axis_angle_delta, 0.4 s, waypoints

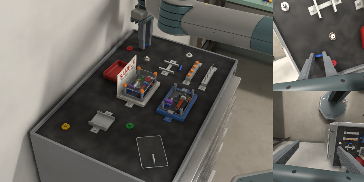R 471 -226 416, 0 0 -100, 0 100 0, 128. L 732 65 20, 0 0 -100, 14 99 0, 28. Base. Camera 121 1153 858, 38 -65 -66, -85 -53 3

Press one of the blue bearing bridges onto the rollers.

right rotation: -0.74 -0.67 -0.03 0.1
left position: -0.1 0.1 2.7; rotation: 0.16 0.25 0.96 0.5; gripper: 0.0
base: 0.0 0.0 0.0
